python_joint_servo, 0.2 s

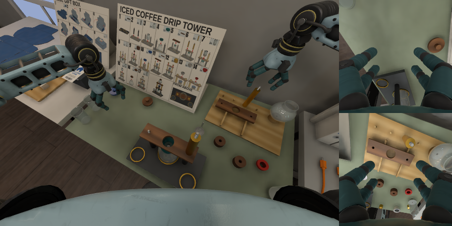R joints 110 63 -110 89 -80 88 -53, 502 -359 953, -1 2 -100, -20 -98 -1, 70, tips 19 -43 131, 19 43 131, -19 43 131, -19 -43 131. L joints 82 57 -85 107 -95 90 4, 464 239 892, 0 0 -100, 71 -71 0, 62, tips 19 39 131, 19 -39 131, -19 -39 131, -19 39 131. Torso joints 649. Base. Head 0 58. Camera 123 -1 1334, 53 0 -85, 0 -100 0
right.servo_j([1.922, 1.091, -1.915, 1.561, -1.392, 1.543, -0.931])
right.gripper.move(0.070)
right.move_thumb(0.019, -0.043, 0.131)
right.move_index(0.019, 0.043, 0.131)
right.move_middle(-0.019, 0.043, 0.131)
right.move_ring(-0.019, -0.043, 0.131)
left.servo_j([1.431, 1.003, -1.475, 1.865, -1.651, 1.565, 0.074])
left.gripper.move(0.062)
left.move_thumb(0.019, 0.039, 0.131)
left.move_index(0.019, -0.039, 0.131)
left.move_middle(-0.019, -0.039, 0.131)
left.move_ring(-0.019, 0.039, 0.131)
torso.move(0.649)
base.move(0.000, 0.000, 0.000)
head.move(0.001, 1.012)

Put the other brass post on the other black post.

right.servo_j([1.858, 1.101, -1.921, 1.445, -1.426, 1.487, -1.247])
right.gripper.move(0.071)
right.move_index(0.019, 0.044, 0.131)
right.move_middle(-0.019, 0.044, 0.131)
right.move_ring(-0.019, -0.044, 0.131)
left.move_index(0.019, -0.040, 0.131)
head.move(-0.001, 1.010)
